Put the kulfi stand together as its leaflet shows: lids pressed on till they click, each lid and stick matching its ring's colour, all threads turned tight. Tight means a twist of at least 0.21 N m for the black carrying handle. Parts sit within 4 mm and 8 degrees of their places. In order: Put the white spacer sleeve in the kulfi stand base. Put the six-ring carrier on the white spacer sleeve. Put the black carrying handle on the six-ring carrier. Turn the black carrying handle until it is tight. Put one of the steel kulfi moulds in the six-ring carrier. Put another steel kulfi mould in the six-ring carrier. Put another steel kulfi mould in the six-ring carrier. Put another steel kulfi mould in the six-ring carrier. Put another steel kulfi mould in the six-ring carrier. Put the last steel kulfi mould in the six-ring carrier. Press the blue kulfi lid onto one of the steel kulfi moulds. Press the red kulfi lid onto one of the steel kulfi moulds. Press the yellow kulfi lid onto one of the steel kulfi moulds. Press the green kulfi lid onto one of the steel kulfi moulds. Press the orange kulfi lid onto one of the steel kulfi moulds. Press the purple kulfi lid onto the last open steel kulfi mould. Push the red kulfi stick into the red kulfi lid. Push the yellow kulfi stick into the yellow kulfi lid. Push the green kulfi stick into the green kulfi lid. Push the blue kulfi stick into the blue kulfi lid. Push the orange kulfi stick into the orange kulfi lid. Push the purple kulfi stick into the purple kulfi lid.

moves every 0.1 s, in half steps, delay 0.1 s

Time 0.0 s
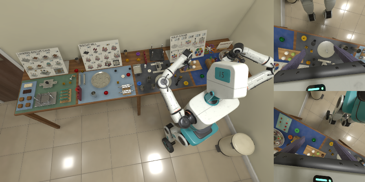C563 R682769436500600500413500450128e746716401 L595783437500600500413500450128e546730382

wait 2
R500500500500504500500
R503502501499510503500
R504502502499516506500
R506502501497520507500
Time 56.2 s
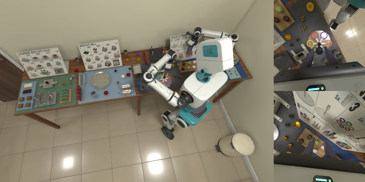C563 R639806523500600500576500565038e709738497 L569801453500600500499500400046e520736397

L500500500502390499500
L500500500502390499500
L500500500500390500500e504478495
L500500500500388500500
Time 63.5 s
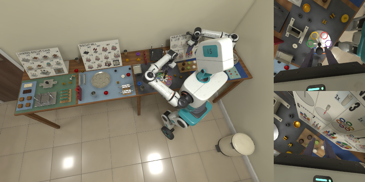C563 R639806523500600500576500565038e709738497 L569801453500600500586500450046e521731396

L500500500502390499500e506476494
L500500500500388500500
L500500500500390500500
L500500500500390500500
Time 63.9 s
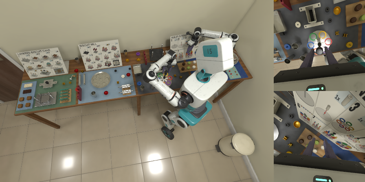C563 R639806523500600500576500565038e709738497 L570801453500600500598500521046e522727395

L500500500500390500500
L500500500500390500500e513470494
L500498500500390500500
L500498500500392500500
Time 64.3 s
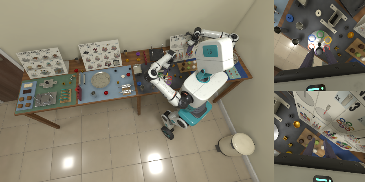C563 R639806523500600500576500565038e709738497 L569801453500600500549500587046e524721394

L500500500500402500500
L500502500500418500460
L500500500500450500460
L500500500500482500460
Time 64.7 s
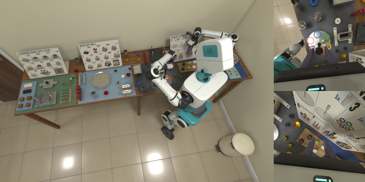C563 R639806523500600500576500565038e709738497 L569801453500600500484500599046e527716393

L500500500500498500460
L500500500500500500490
L500500500500500500490
L500500500500500500490
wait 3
L500504500500536500500
L500506500500574500500
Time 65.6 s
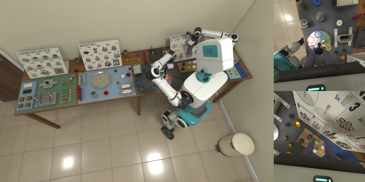C563 R639806523500600500576500565038e709738497 L569801453500600500480500598030e527716393

L500510500500596500500
L500514500500606500500
L500514500500612500500e487528506
L500514500500614500500e489526505
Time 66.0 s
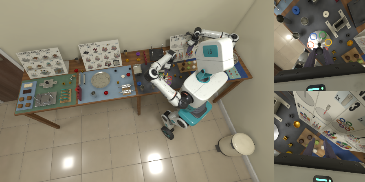C563 R639806523500600500576500565038e709738497 L569801453500600500554500584030e524722395

L500514500500614500500e489528505
L499514498500614500500
L499514498500612500500
L499514498498612501500
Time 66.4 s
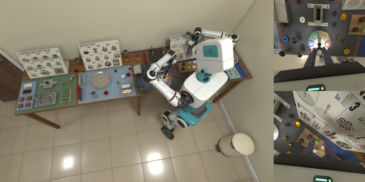C563 R639806523500600500576500565038e710738497 L570801453500600501599500514030e522727395

L499514498498614501500
L499514498498614501500
L499514498498614501500e496520505
L499514498498612501500
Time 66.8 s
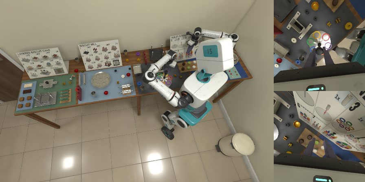C563 R639806523500600500576500565038e710738497 L570801453500600500582500443030e520731396

L499514498500612500500
L497514499500614500500
L497516499500614500500
L497520499500612500500
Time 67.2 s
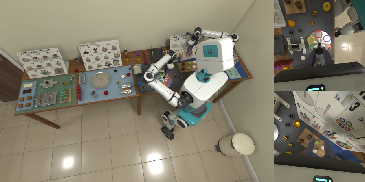C563 R639806523500600500576500565038e710738497 L570801453500600500500500400030e519736397

L497522499500600500500e497518502
L498524501500586500500
R499502503 L498526501500564500500
L498526501500544500500
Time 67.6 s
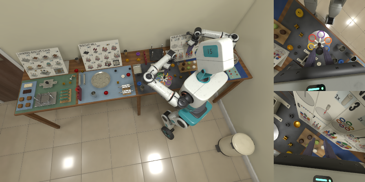C563 R639806523500600500576500565038e709738497 L570801453500600500440500420030e519738397

L498526501500538500500
L498526501500540500500
L498526501500542500500
L498526501500544500500
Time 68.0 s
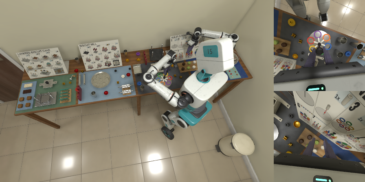C563 R639806523500600500576500565038e709738497 L570801453500600500418500443030e519739397

L498526501500544500500
L498526501497542499500
L498526501497544499500
L498526501498544501500
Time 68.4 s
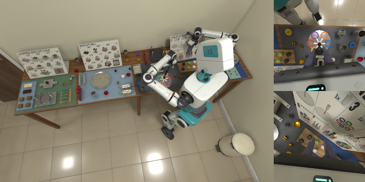C563 R640806523500600500576500565038e709738497 L570801453500600500404500474030e519741398

L498524501500540500500
L500522500500534500500
L500522500498522501500
hold
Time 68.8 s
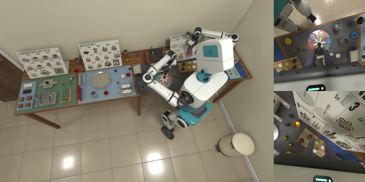C563 R639806523500600500576500565038e710738497 L570802453500600501400500497031e519742398

hold
L500512500
L500504500499504498516
hold
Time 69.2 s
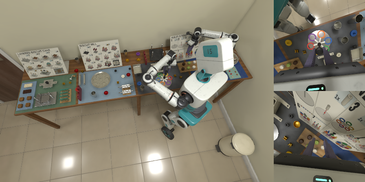C563 R639806524500600500576500565038e709738497 L570802453500600500400500500030e519742398

L502502499500504500500
hold
L500502500
hold
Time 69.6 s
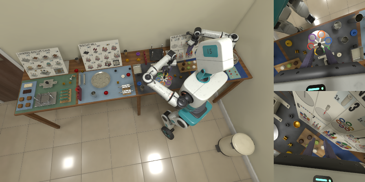C563 R639806524500600500576500565038e710738497 L570802453500600500400500502046e519742398

L500498500
L500486500
L497472499500498500518
L490452499500488500500
L481438500500472500500e502460487
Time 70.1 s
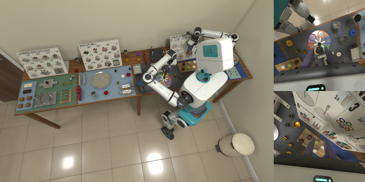C563 R639806524500600500576500565038e709738497 L570799453500600500400500501046e519741398

L464452499500448500500
L450478498500428500500
L444494497499420498500
L443500495499420498500
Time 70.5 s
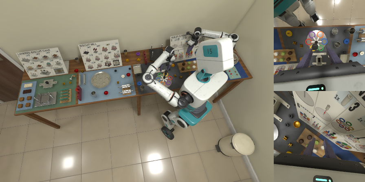C563 R639806524500600500576500565038e709738497 L561789453500600500409500458064e517734392

L442504498500420500500
L442506498499420503500e488492472
L444510497498420501500e489494474
L444516497500420500500e486500471
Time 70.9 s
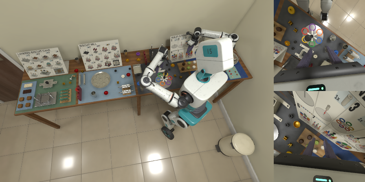C563 R639806524500600500576500565038e710738497 L548790452500600500451500413064e513734386

L444528497500420500500
L445538499501422502500
L450554498501428502500
L458566498500440500500
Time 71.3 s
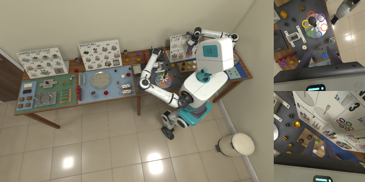C563 R639806524500600500576500565038e710738497 L536797452500600500509500400064e510737381

L470574497500458500500
L483574499500474500500
L493558500500488500500
L498538501
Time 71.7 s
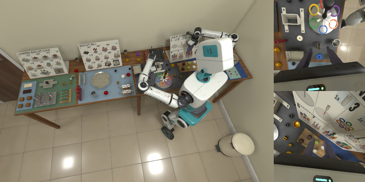C563 R639806524500600500576500565038e710738497 L530811451500600499536499407064e509742379

L500522500501500502500
L500514500
hold
L500502500
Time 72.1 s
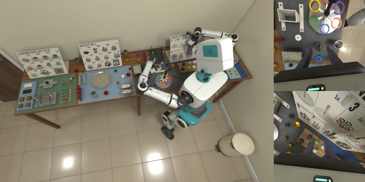C563 R639806524500600500576500565038e710738497 L530817451500600500538500407064e508745380

hold
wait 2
L500512500
L500526500
L501538502
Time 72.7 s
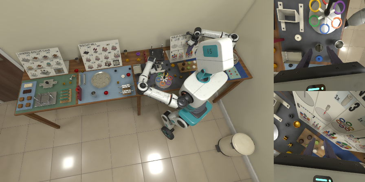C563 R639806524500600500576500565038e709738497 L530819451500600500538500407064e508747380

L501544502
L500534500
L500520500
L500508500
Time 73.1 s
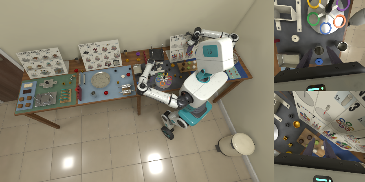C563 R639806524500600500576500565038e709738497 L530827451500600500538500407064e508750380

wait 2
L500500500500500500460
L500500500500500500460
L500502500500500500460
hold
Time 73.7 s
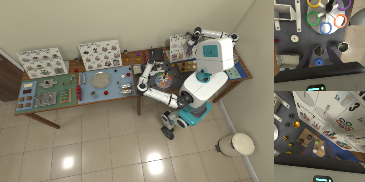C563 R639806524500600500576500565038e709738497 L530828451500600500538500407064e508750380

L500500500500500500460
L500500500500500500460
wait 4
L500484500e500486496
L500466500e502474499
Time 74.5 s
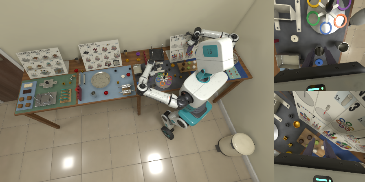C563 R639806524500600500576500565038e709738497 L530828451500600500538500407041e508749380

L504438502e502468496
L509416504
L521398511
L538392519
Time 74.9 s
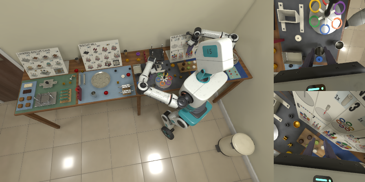C563 R639806524500600500576500565038e709739497 L531812452500600500538500407041e510741381

L564404531
L585426541
L600448546
L610462547e557468568
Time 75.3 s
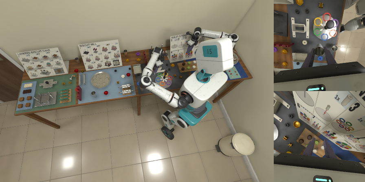C563 R639806524500600500576500565038e709739497 L547793459500600500538500407041e518732393

L616468539e561468563
L616470524
L609478489
L595494455
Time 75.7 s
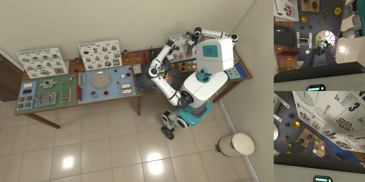C563 R639806524500600500576500565038e709738497 L572786466499600499538500407041e531726405

L563530449
L535564462
L517582478
L507580489
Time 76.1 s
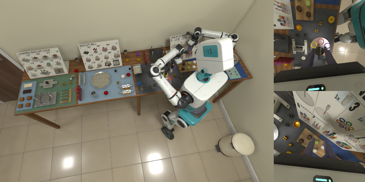C563 R639806524500600500576500565038e709738497 L584793457499600500538500407041e530727405

L502562496
L500542500
L500524500
L500514500
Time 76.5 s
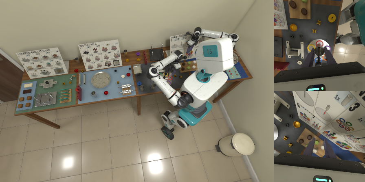C563 R639806524500600500576500565038e709738497 L585807456500600500538500407041e529734407

hold
hold
hold
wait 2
L501516497
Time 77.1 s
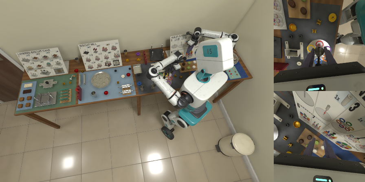C563 R639806524500600500576500565038e709738497 L585808456500600500538500407041e529735407

L501532497
L501546497e498516504
L500552500e498518504
L500554500
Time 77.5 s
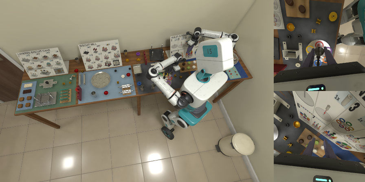C563 R639806524500600500576500565038e709738497 L585816455500600500538500407041e528738408

L500550500
L500536500
L500522500
hold
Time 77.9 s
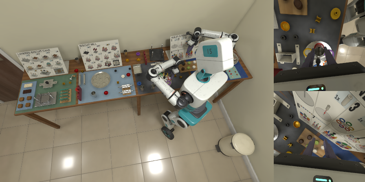C563 R639806524500600500576500565038e709738497 L585825455500600500538500407041e528742409

L500502500
hold
hold
L500502500500500500511
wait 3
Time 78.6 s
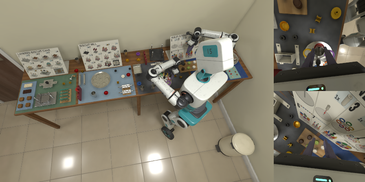C563 R639806524500600500576500565038e709738497 L585826455500600500538500407052e528743409

hold
hold
L500492500
L500478500
L500456500
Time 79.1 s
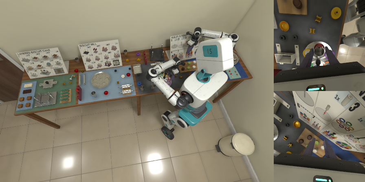C563 R639806524500600500576500565038e709738497 L585826455500600500538500407052e528743409

L500432500
L499408498
L496390498
L484386493500498500512
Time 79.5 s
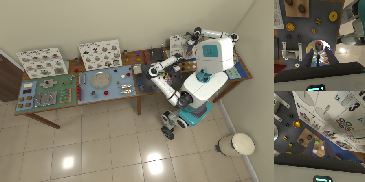C563 R639806524500600500576500565038e709738497 L585808455500600500538500407052e528733406

L463392486500494500500
L434420473499490498500
L407462461499486498500e451484425
L393502453498484501500e444504417
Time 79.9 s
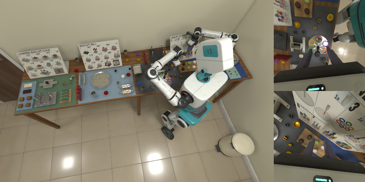C563 R639806524500600500576500565038e709738497 L577789452500600501542500409064e524726398

L393530453498482501500
L394544455498484501500
L394546455498484501500
L394546455498484501500
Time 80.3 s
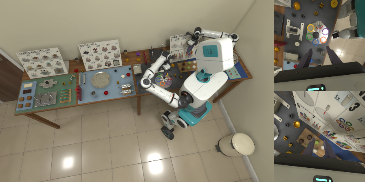C563 R639806524500600500576500565038e710738497 L553793442501600500553500415064e512731379

L396546454498484501500
L396548454498484501500
L395546457501484502500e488526427
L404544459501486502500
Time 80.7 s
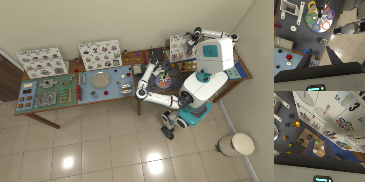C563 R639806524500600500576500565038e710738497 L530803432501600500563499422064e505740361

L417542465499488503500
L442540475498490501500
L472534489
L491526496
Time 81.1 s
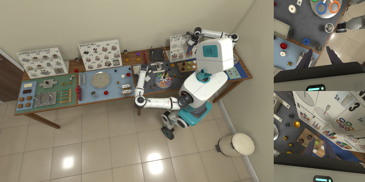C563 R639806524500600500576500565038e710738497 L512813424501600500570499428064e504745350

L497516499
L500508500
L501504502
hold
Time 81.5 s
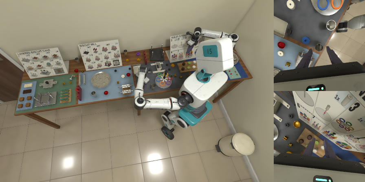C563 R639806524500600500576500565038e709738497 L511817424500600500570500429064e503746349

hold
hold
hold
L500514500
L501528502
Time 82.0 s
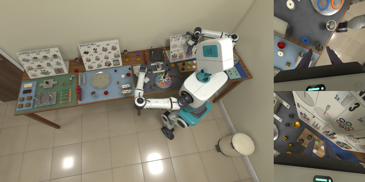C563 R639806524500600500576500565038e709738497 L511818424500600500570500429064e503747350

L501538502
L500542500
L500534500
L500520500
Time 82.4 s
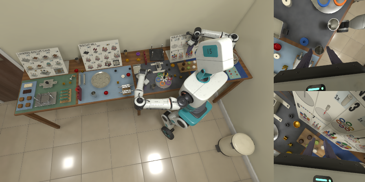C563 R639806524500600500576500565038e709738497 L511826424500600500570499429064e503749350

L500508500
hold
L500500500
L500500500500500500460
L500502500500500500460
L500502500500500500460
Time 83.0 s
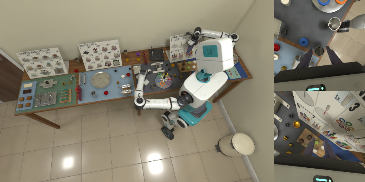C563 R639806524500600500576500565038e709738497 L511828424500600500570500429064e503750350

hold
L500500500500500500460
L500500500500500500490
L500500500500500500490
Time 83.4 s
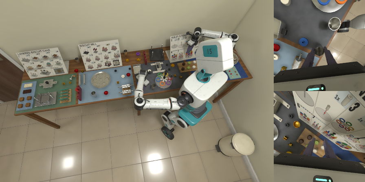C563 R639806524500600500576500565038e709738497 L511828424500600500570500429041e503751350

L500500500500500500490
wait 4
L500486500
L500468500
L504442502e502470496
L512420504
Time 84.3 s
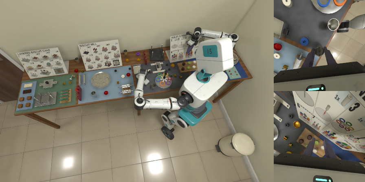C563 R639806524500600500576500565038e709738497 L511823424500600500570500429041e503750350

L533406508
L555404513
L582422522
L602446528
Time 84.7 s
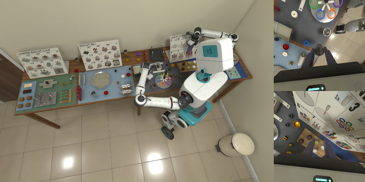C563 R639806524500600500576500565038e709738497 L523801427500600500570500429041e505739355

L613472531500500500500
L616490531e517470572
L618498530e523470578
L615504530e526478580
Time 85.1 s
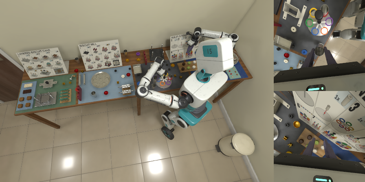C563 R639806524500600500576500565038e709738497 L549797434499600500570501429041e508732371

L593524525
L565542518
L534544509
L512536504
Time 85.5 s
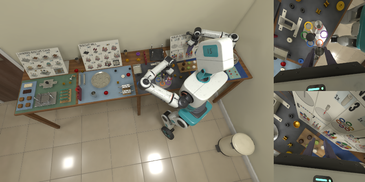C563 R639806524500600500576500565038e709738497 L564804438499600500570500429041e512732382

L501524502
L500514500
hold
hold
